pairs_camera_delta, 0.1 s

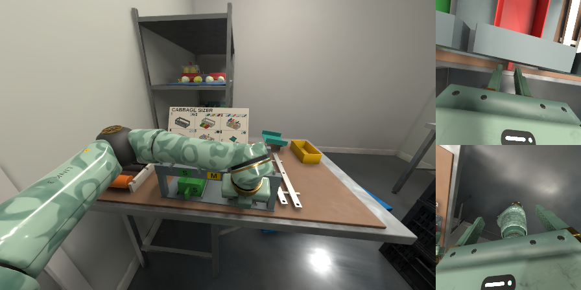R 426 134 102, 0 90 43, 57 35 -74, 110. L 74 169 432, 7 65 76, 99 7 -15, 26. Base. Head 25 25. Camera 396, 0 -91 -43

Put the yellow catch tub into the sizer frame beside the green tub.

R: position x=+0 y=+0 z=+0 | L: position x=-4 y=-13 z=-36 rotation rx=+0.0 ry=+0.0 rz=+0.1 | base forward=+0 left=+0 turn_left=+0.0
